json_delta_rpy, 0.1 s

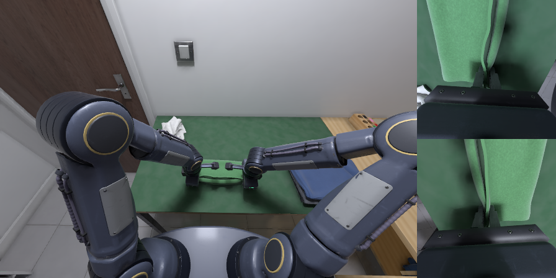R 358 -163 819, 14 0 -99, 99 -5 14, 11. L 369 59 820, 14 -1 -99, -99 5 -15, 12. Base. Head 0 49. Camera 49 -1 1462, 66 0 -75, 0 -100 0

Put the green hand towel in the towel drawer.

{"right": {"position": {"x": 0.4, "y": 0.2, "z": 0.2}, "rotation": {"roll": 0.0, "pitch": -0.3, "yaw": 0.3}, "grip": 0.05}, "left": {"position": {"x": 1.8, "y": 0.1, "z": 0.3}, "rotation": {"roll": 0.1, "pitch": -0.2, "yaw": 0.0}, "grip": 0.05}}
